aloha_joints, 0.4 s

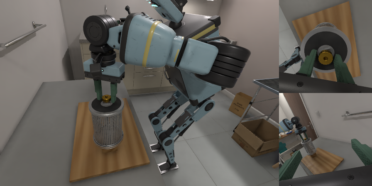R joints 106 114 -54 142 -14 22 -49, 372 -272 422, 65 76 -7, 75 -65 -9, 110. L joints 146 53 -103 89 -75 98 94, 541 350 265, -1 -1 -100, 86 -52 0, 39. Torso joints 363. Base. Camera 570 761 533, -28 -81 -52, -95 29 7
[2.543, 0.927, -1.803, 1.546, -1.302, 1.706, 1.635, 0.36, 1.843, 1.990, -0.942, 2.486, -0.239, 0.379, -0.848, 1.00, 0.363, 0.000, 0.000, 0.000]

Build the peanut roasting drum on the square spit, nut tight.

[2.533, 0.925, -1.795, 1.544, -1.307, 1.710, 1.311, 0.14, 1.843, 1.989, -0.946, 2.486, -0.239, 0.378, -0.851, 1.00, 0.364, 0.000, 0.000, 0.000]
